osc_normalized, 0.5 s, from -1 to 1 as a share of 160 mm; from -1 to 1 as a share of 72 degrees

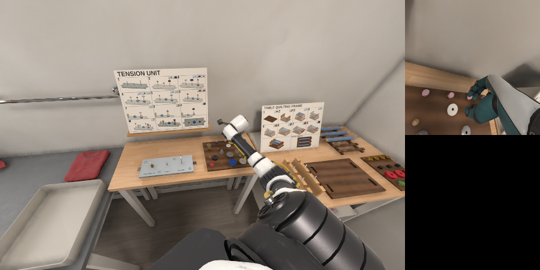R 458 -605 875, 0 1 -100, 57 -82 -1, 23, tips 15 28 125, 24 66 125, 6 66 125, -10 40 66, -21 39 59. Base. Head -37 41. Camera 69 -56 1483, 59 -45 -67, -60 -80 1

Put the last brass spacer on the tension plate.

[-0.280, -0.313, -0.042, 0.003, 0.003, -0.281, 0.52, 0.000, 0.000, 0.000, 0.000, 0.000, 0.000, 0.000, 0.000, 0.000, 0.000, 0.000, 0.000, 0.000, 0.000, 0.000, 0.000, 0.000, 0.000, 0.000, 0.000]
